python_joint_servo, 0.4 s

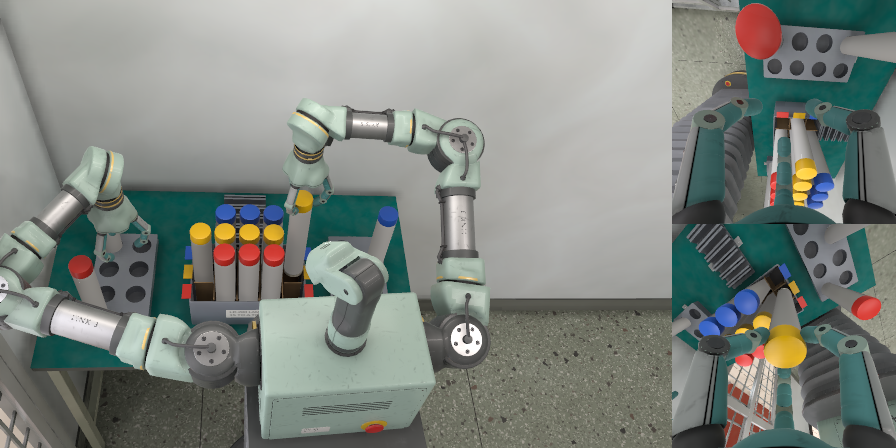R joints 115 10 -91 95 -101 110 25, 428 26 1167, 0 0 -100, -91 -41 0, 41, tips 0 -27 146, 25 15 146, -26 15 146. L joints 103 76 -89 115 -125 125 26, 389 415 1082, 0 0 -100, 86 51 0, 57, tips 0 36 146, 32 -18 147, -31 -18 147. Torso joints 412. Base. Camera -426 190 2264, 57 -17 -80, -12 -99 12
right.servo_j([2.001, 0.178, -1.591, 1.666, -1.771, 1.927, 0.442])
right.gripper.move(0.041)
right.move_thumb(0.000, -0.027, 0.146)
right.move_index(0.025, 0.015, 0.146)
right.move_middle(-0.026, 0.015, 0.146)
left.servo_j([1.801, 1.326, -1.560, 2.002, -2.190, 2.186, 0.455])
left.gripper.move(0.057)
left.move_thumb(0.000, 0.036, 0.146)
left.move_index(0.032, -0.018, 0.147)
left.move_middle(-0.031, -0.018, 0.147)
torso.move(0.412)
base.move(0.000, 0.000, 0.000)

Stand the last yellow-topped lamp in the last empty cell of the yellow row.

right.servo_j([2.001, 0.180, -1.591, 1.666, -1.771, 1.927, 0.440])
right.gripper.move(0.026)
right.move_thumb(0.000, -0.007, 0.137)
right.move_index(-0.001, 0.000, 0.133)
right.move_middle(0.000, 0.001, 0.132)
left.servo_j([1.799, 1.476, -1.543, 1.900, -2.285, 2.267, 0.677])
left.gripper.move(0.056)
left.move_middle(-0.031, -0.018, 0.146)
